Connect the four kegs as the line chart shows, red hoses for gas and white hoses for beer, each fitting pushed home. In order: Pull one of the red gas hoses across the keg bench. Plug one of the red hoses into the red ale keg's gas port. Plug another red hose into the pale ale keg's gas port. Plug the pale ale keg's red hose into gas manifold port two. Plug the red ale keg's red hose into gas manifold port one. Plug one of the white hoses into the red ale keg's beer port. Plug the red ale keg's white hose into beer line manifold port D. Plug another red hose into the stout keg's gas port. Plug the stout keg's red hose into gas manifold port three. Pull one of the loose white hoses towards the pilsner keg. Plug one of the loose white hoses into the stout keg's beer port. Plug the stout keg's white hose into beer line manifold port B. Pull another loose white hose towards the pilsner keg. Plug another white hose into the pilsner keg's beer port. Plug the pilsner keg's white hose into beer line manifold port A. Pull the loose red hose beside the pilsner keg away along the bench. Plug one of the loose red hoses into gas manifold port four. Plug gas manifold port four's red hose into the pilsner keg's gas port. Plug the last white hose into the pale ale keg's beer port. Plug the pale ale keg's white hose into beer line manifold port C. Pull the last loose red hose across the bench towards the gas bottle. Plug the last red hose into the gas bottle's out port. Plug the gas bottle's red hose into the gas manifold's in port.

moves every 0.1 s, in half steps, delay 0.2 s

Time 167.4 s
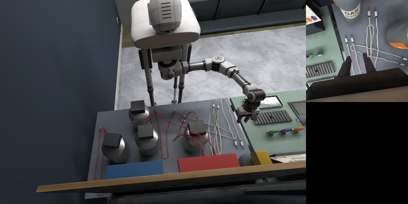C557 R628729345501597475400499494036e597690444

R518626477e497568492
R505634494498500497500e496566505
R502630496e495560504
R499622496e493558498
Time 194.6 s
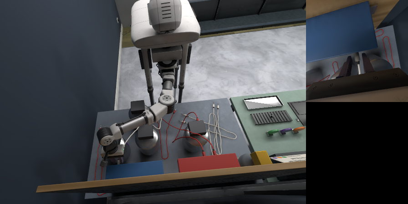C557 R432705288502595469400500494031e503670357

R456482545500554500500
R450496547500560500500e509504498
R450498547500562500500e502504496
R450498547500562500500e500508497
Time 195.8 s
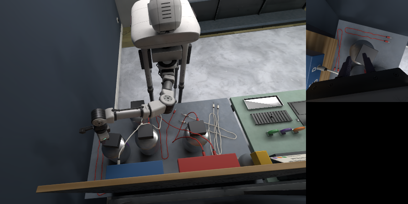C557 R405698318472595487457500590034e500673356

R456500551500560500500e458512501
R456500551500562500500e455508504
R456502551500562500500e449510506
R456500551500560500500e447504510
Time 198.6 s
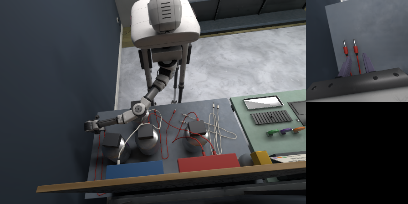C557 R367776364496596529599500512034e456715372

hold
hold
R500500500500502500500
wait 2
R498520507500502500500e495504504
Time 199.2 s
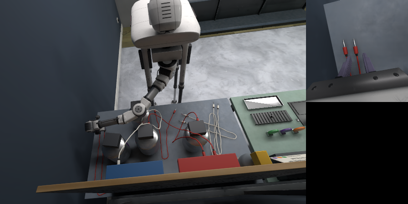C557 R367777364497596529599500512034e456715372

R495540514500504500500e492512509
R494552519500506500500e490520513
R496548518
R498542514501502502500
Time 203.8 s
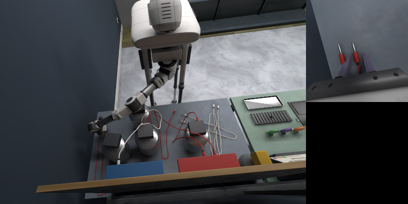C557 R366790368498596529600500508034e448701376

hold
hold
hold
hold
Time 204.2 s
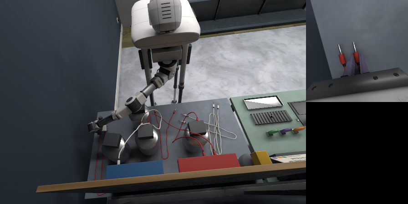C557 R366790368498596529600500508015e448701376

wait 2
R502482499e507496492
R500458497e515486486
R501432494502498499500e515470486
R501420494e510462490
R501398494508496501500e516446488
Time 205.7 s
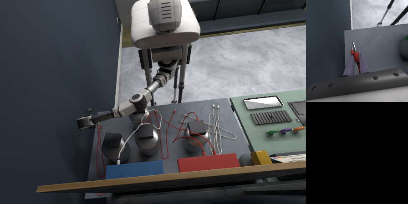C557 R369736368485585550596500528015e465680365

R529444496505444504500e606468471
R531468494500442500500e598464481
R532482493499442498500e590468487
R534492492498442497500e581468494
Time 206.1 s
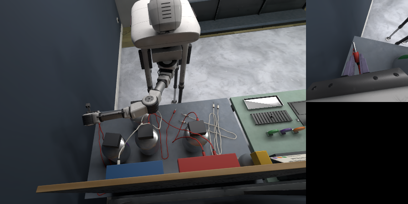C557 R374722367464581546579500561015e486674358

R534498492499442496500e572470499
R535500494498442494500e562474503
R537500492498442494500e556476505
R537500492498442494500e546474508
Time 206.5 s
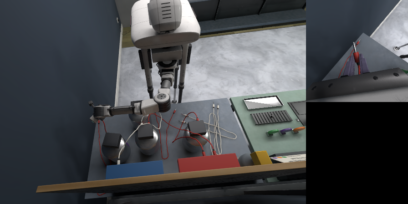C557 R381720366451583527548500588015e502668358

R538500491500442493500e539476508
R538500491500442493500e530478510
R540500493501442492500e524482509
R540500493501440492500e518490504
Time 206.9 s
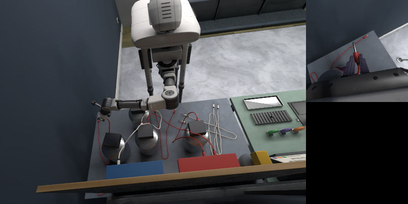C557 R389720364448585505509500600015e510663360

R542500493501440492500e513500500
R542502493502440493500e508510497
R542502493504442495500e502520493
R542502493505442494500e497526490
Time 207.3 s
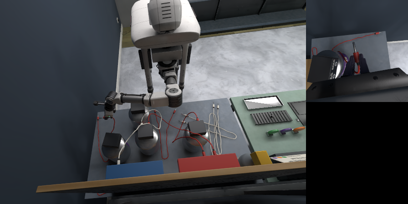C557 R397721363455588485468500595015e513663360

R542502496505442494500e493524490
R543504498505440494500e492508496
R543506498505440494500e490506497
R546510498505442494500e488516494
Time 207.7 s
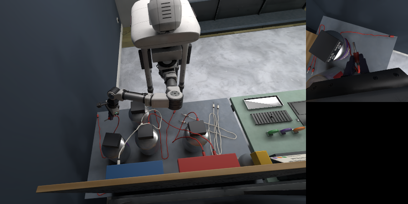C557 R406721361467590471433500574015e513667358

R544516499508442494500e491512494
R544530499511442494500e493504498
R540546497512444496500e498508497
R533564480510454497500e500524493
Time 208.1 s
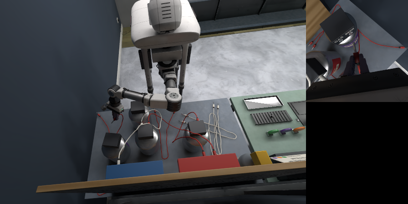C557 R415723361484592465409500541015e511669357

R521572464509468498500e503534490
R509558458506482498500
R501534464
R499512478
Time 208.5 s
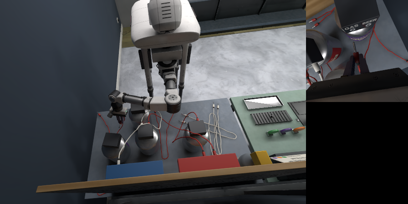C557 R421736356496595469401500513015e511674356

hold
hold
hold
hold
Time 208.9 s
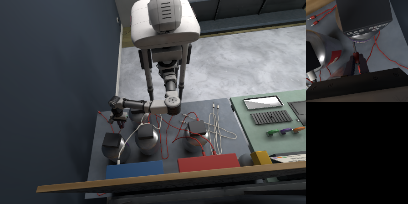C557 R421739352497595469401501512015e511676356

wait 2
R489496496
R480494490498500501500
R479494488
R489496488
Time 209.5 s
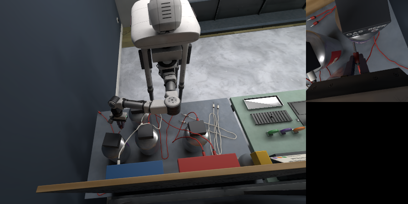C557 R419738351497595469401500512015e510676355

R496498488
R498500487
R498500487
R498500487
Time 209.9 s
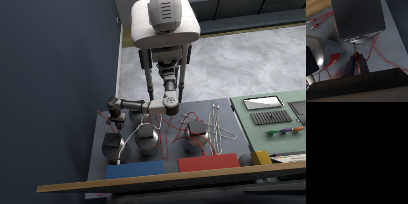C557 R417738349496595468401500512015e509676355

hold
hold
hold
R500500497498500501500
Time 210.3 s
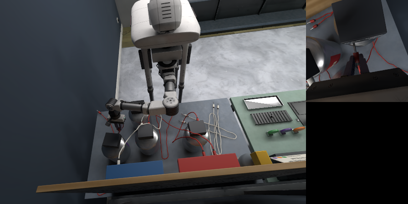C557 R417738348497595469401500512015e509676355

R502500496
R501500494
R501498494
hold
R500498497
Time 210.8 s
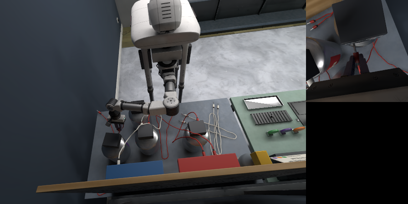C557 R417738347496595468401500512015e509677355

hold
hold
hold
hold
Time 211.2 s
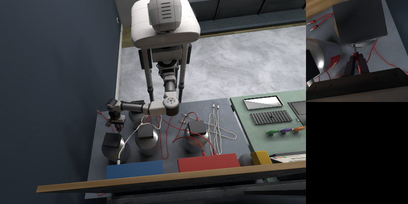C557 R417738346496595468401500512015e509677355

hold
R501500494
R499500488e498494501
R498500477e498496501
R498500467e496496501
R497500462e500500500
R498502467e502504499
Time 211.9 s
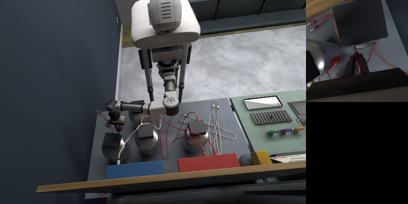C557 R417738344496595469401500512015e509676355

hold
R499506478
hold
hold
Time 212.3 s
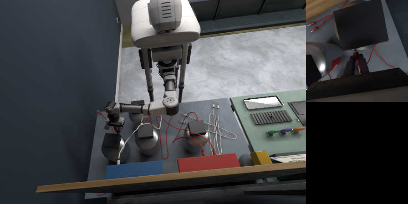C557 R416737342496596471401500512015e509677355

hold
R500506487
R501506492
R501506492
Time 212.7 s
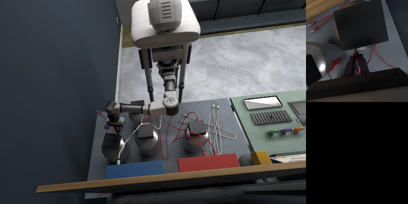C557 R416737343496595470401500512015e509677355

hold
hold
R501502492497498500500
R502500496498498501500
R500500497
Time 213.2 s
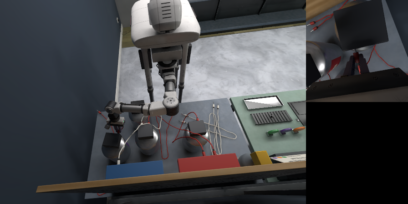C557 R416738343496595470401500512015e509677355

R502500496
R501500484
R501500474
R499500468
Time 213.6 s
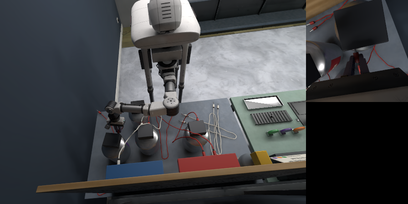C557 R416738343496595470401499512015e509677355

R500500473
hold
hold
hold
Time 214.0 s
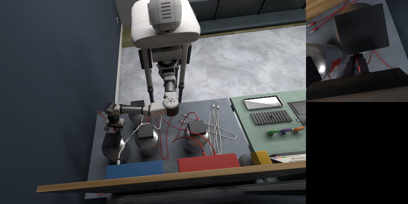C557 R416738341496596471401499512015e509678355

R502502489497500500516
R501502492
hold
R501502494
hold
R500498503
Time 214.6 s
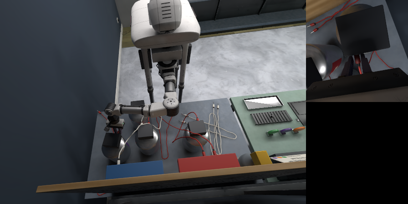C557 R416738339496595470401500512031e509678355

hold
hold
R501482512e501482504
R502460523
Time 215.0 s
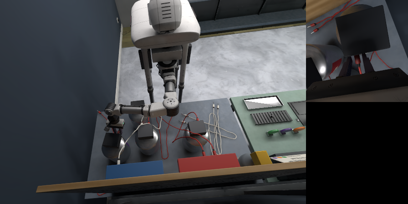C557 R416738340496595470401500512031e509678355

R503430528
R499410526500504500505
R490402523502516499500e495454514
R478412521502530499500
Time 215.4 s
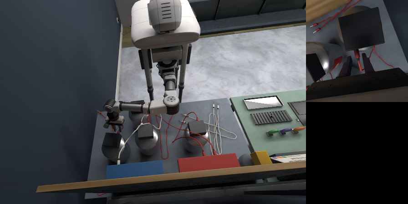C557 R417728344496595470401500512031e510671357

R468448524502544499500
R462486529503554498500
R460510533503558498500e482520493
R458520534503558498500e480522493
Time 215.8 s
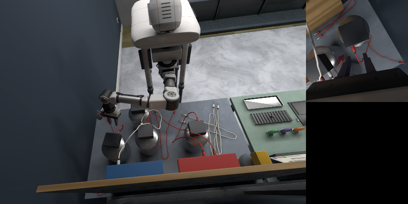C557 R412714349490596472406500535036e507668358

R458524534503556498500e477526492
R458530534503556498500e474532492
R459530536503558498500e472532493
R461530534502558496500e471530494
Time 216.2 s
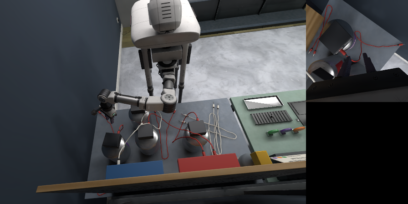C557 R404717356482596481428500569036e503673356

R461528534502558496500e468526497
R461530534502556496500
R461532534500556497500
R462532536500556497500
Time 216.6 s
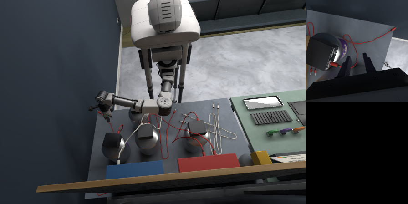C557 R396724363479597491461501592036e496679355

R462530533500558497500
R464530535499558496500e456524505
R462530533499558496500e452516509
R464530535499556496500
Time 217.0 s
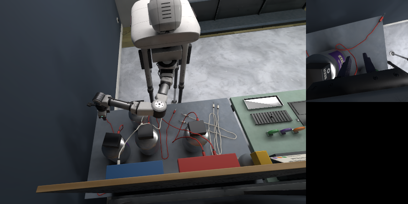C557 R388730370479598500501500600036e487685356

R462530533499556496500
R464530532498558497500
R464530532498558497500
R464528532498556497500e447512520
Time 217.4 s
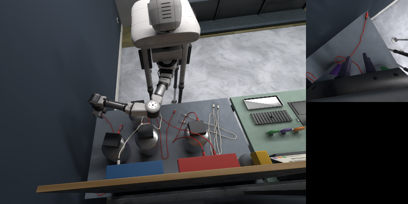C557 R380736377484598507540500592036e477689358

R466528531498554497500e448508521
R470524527496548498500
R478520521499536498500
R485512514499524498500
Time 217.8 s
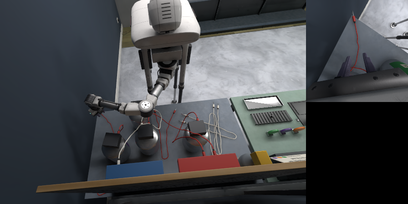C557 R373742383490599511572500569036e467692363

R492506506500512500500
hold
hold
hold
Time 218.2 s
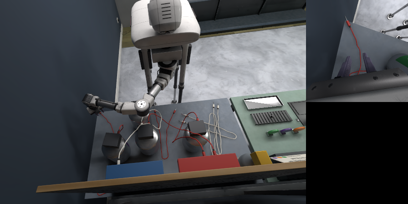C557 R371744386492599511582500557036e464693364

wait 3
Re498478501
Re504450502
R500498500e502430506
Re501422512
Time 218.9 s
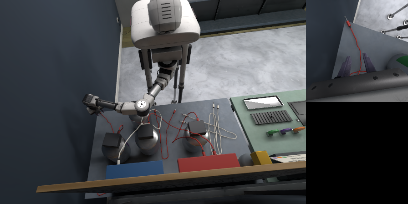C557 R371744386492599511582500558036e464689364

Re498424517
Re496428521
Re492430526
Re490432530
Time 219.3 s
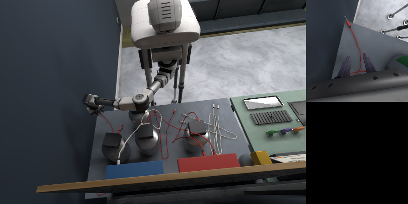C557 R371744386492599511582500558036e464674367

Re490442530
hold
hold
hold
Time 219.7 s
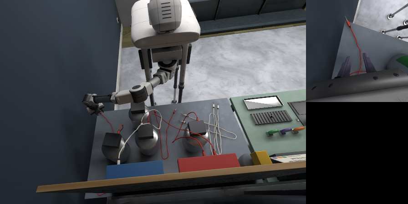C557 R371744386492599511582500558036e462663372

R487514512501498502500e490518497
R473530530504492505500e481538494
R452552553508486507500e464550502
R439568566510482507500e449552516
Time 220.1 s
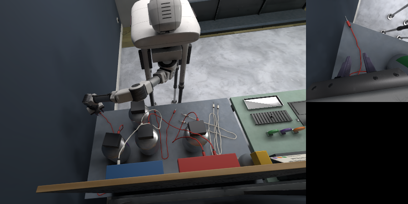C557 R369746387491599512581500559036e461666372

R429578576510480510500e441556524
R428584577511480512500e442558529
R439586566510482510500e449556528
R455586546506488508500
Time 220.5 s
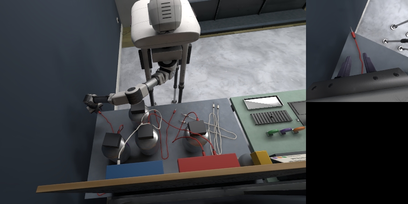C557 R357759401484597517573500569036e450678376

R475570526
R487550512500496503500
R495524504
R500508500500500500500
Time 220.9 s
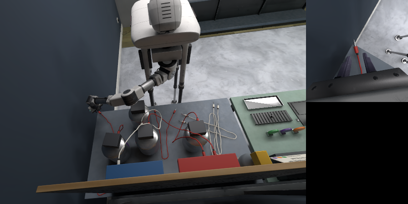C557 R349775410479596519568500574036e443687380

R500500497
hold
R500500500
hold
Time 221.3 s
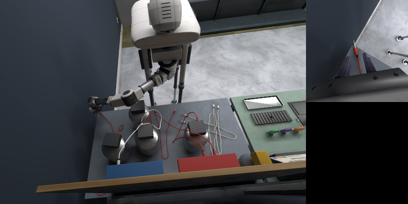C557 R348777410479596519567500574036e443688380

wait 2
R496520501
R491540502500502500500e486528511
R489552506e485534514
R490548507501502502500e487530512
